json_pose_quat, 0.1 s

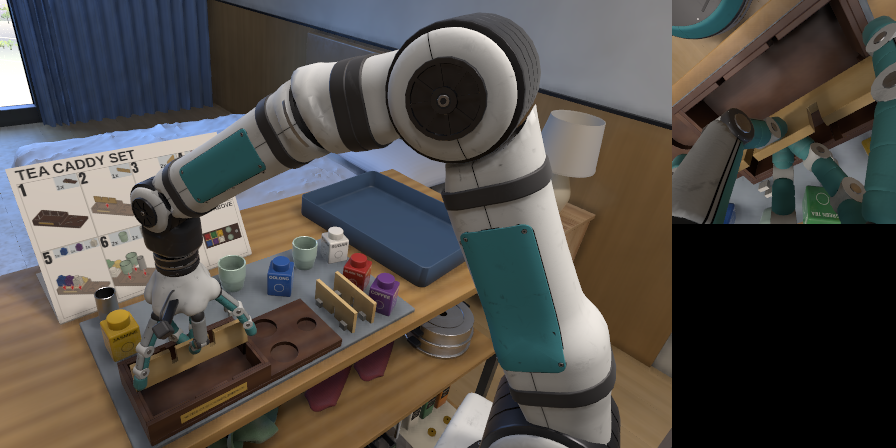R 551 64 104, -4 -2 -100, 97 -25 -4, 3, tips 0 -10 145, 89 -29 145, 5 8 146, -6 8 146, -89 -29 145. Camera 89 378 651, 48 -72 -51, -80 -59 8
{"arm": {"position": [0.551, 0.064, 0.104], "rotation": [0.004, -0.790, -0.613, 0.024], "gripper": 0.003, "thumb": [0.000, -0.010, 0.145], "index": [0.089, -0.029, 0.145], "middle": [0.005, 0.008, 0.146], "ring": [-0.006, 0.008, 0.146], "little": [-0.089, -0.029, 0.145]}}

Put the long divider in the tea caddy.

{"arm": {"position": [0.552, 0.064, 0.102], "rotation": [0.005, -0.790, -0.613, 0.022], "gripper": 0.020, "thumb": [0.000, 0.017, 0.122], "middle": [-0.011, -0.015, 0.124], "ring": [0.008, -0.014, 0.128]}}
